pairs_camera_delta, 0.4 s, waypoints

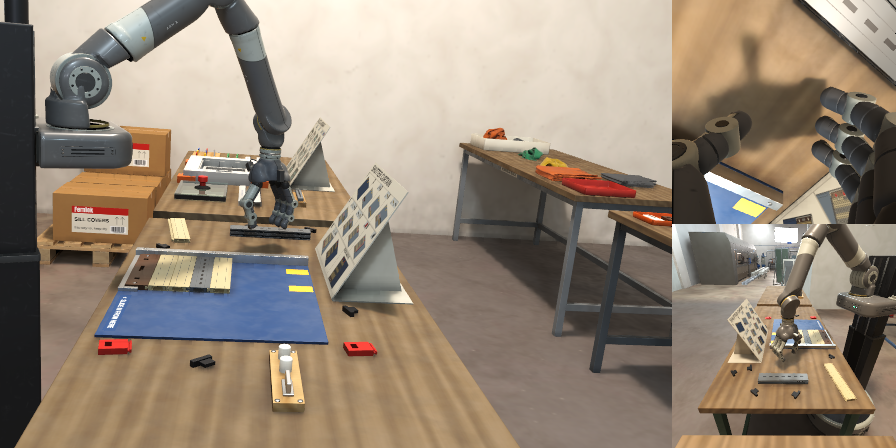R -197 -12 1991, -9 97 22, 77 -8 63, 63, tips 0 -44 176, 30 43 178, 0 42 178, -30 42 178. Base. Camera 541, 9 -97 -23

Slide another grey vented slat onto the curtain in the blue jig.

position x=+4 y=-19 z=+94 rotation rx=+3.9 ry=-41.5 rz=-9.6 grip=+1 thumb thumb_x=+0 thumb_y=+0 thumb_z=+0 index index_x=+0 index_y=+0 index_z=+0 middle middle_x=+0 middle_y=+0 middle_z=+0 ring ring_x=+0 ring_y=+0 ring_z=+0
